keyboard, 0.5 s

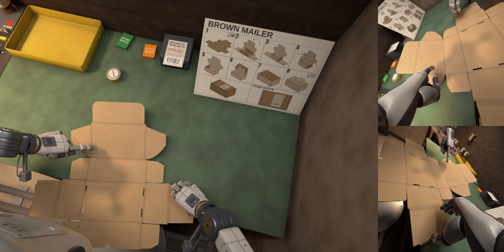R -2 952 57, -1 100 0, -72 -1 69, 66, tips 14 15 126, 21 96 125, 4 97 125, -13 97 122, -28 97 106. L -428 931 213, -20 98 -8, -89 -21 -39, 0, tips 27 -84 88, 26 -143 97, 5 -40 64, -10 -38 59, -21 -38 54. Base. Camera 1871, 1 94 33, 100 -1 0

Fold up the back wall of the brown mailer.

R> a16 r10 s50 k7 e17 l4 x1 thumb 1 0 0 L> a79 r7 s80 k2 e7 j5
